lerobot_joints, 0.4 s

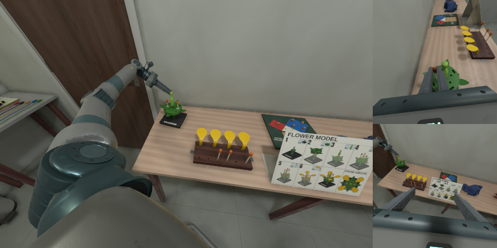R joints 30 99 35 123 -50 84 14, 350 -359 1480, 63 46 -62, 60 -80 2, 128. L joints 50 68 -31 54 -67 82 -72, 647 639 1070, 49 -58 -66, -76 -65 1, 13. Torso joints 786. Base. Head 39 44. Camera 115 51 1515, 56 46 -70, 63 -77 0
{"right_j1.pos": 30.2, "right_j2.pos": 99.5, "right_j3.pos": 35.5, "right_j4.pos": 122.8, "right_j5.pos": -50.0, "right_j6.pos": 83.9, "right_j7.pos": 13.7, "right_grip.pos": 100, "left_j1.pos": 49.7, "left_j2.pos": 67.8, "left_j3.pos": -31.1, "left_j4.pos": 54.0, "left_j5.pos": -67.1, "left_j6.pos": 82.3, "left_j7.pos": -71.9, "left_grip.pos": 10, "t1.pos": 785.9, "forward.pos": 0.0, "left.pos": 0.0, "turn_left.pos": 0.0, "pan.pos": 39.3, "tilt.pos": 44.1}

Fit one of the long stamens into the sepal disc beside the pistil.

{"right_j1.pos": 29.9, "right_j2.pos": 99.7, "right_j3.pos": 35.4, "right_j4.pos": 122.7, "right_j5.pos": -50.0, "right_j6.pos": 83.5, "right_j7.pos": 13.5, "right_grip.pos": 100, "left_j1.pos": 49.1, "left_j2.pos": 67.1, "left_j3.pos": -31.6, "left_j4.pos": 53.2, "left_j5.pos": -67.6, "left_j6.pos": 81.9, "left_j7.pos": -72.7, "left_grip.pos": 0, "t1.pos": 785.3, "forward.pos": 0.0, "left.pos": 0.0, "turn_left.pos": 0.0, "pan.pos": 39.3, "tilt.pos": 44.0}
